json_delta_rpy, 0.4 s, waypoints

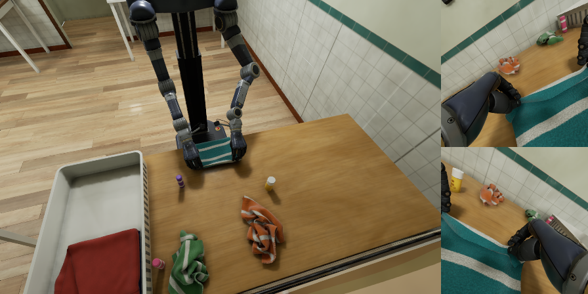R 673 -94 847, 37 18 -91, 93 0 37, 0, tips 16 39 125, 23 55 127, 5 53 125, -12 47 121, -28 49 110. L 672 93 847, 37 -17 -91, -93 0 -37, 0, tips 15 -40 125, 21 -53 126, 4 -51 125, -13 -47 122, -27 -49 110. Base. Camera 1217 -119 1733, -58 15 -80, 26 97 -1

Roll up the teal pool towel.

{"right": {"position": {"x": -0.4, "y": -0.8, "z": 0.0}, "rotation": {"roll": -0.2, "pitch": -0.5, "yaw": -0.1}, "thumb": {"thumb_x": 3.0, "thumb_y": 33.1, "thumb_z": -17.2}, "index": {"index_x": -4.0, "index_y": -21.5, "index_z": -9.8}, "middle": {"middle_x": 0.1, "middle_y": -8.8, "middle_z": -4.4}, "ring": {"ring_x": 0.0, "ring_y": -0.1, "ring_z": 0.0}, "little": {"little_x": 0.2, "little_y": 0.4, "little_z": 0.0}}, "left": {"position": {"x": 0.4, "y": 0.4, "z": -0.7}, "rotation": {"roll": 0.1, "pitch": -0.1, "yaw": -0.1}, "thumb": {"thumb_x": 3.5, "thumb_y": -33.6, "thumb_z": -16.6}, "index": {"index_x": -2.1, "index_y": 20.6, "index_z": -9.4}, "middle": {"middle_x": 0.6, "middle_y": 9.2, "middle_z": -4.9}, "ring": {"ring_x": 0.0, "ring_y": -0.6, "ring_z": -0.1}, "little": {"little_x": 0.1, "little_y": -0.4, "little_z": 0.0}}, "base": {"forward": 0.4, "left": 0.1, "turn_left": 0.0}}
